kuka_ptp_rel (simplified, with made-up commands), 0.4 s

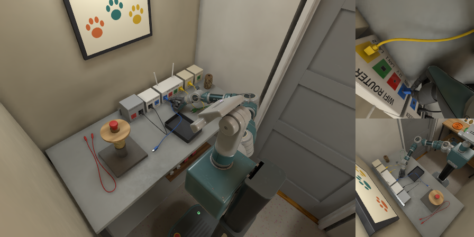R joints 68 69 -85 86 -80 23 -22, 668 -330 42, 89 46 -1, 0 -2 -100, 0, tips 9 40 124, 17 52 125, 6 45 63, -10 43 56, -22 42 51. Torso joints 612. Base. Camera -103 376 961, 48 -49 -73, -70 -72 2

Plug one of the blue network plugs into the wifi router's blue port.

PTP_REL {A1 0.25, A2 -0.37, A3 0.19, A4 -0.50, A5 0.11, A6 0.44, A7 -0.12}
GRIP(0.2)
